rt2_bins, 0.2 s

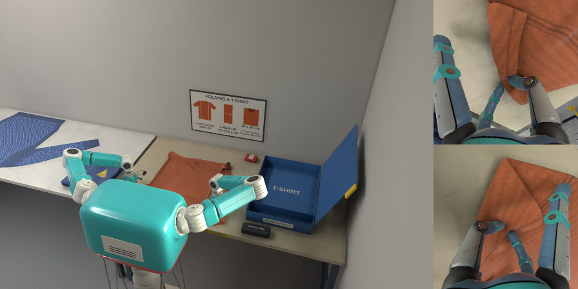R 415 -253 15, 1 0 -100, 8 100 0, 12, tips 0 -13 123, 91 0 113, 0 13 123, -93 0 111. L 416 287 16, 0 0 -100, -9 -100 0, 14, tips 0 14 124, 96 0 109, 0 -13 124, -93 0 111. Base. Camera -911 -691 1456, 77 26 -58, 31 -95 -1

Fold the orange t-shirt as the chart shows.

0 130 120 128 128 128 128 224 128 128 128 128 128 128 128 128 128 128 128 128 131 135 128 128 128 128 229 128 128 128 128 128 128 128 128 128 128 128 128 128 128 128
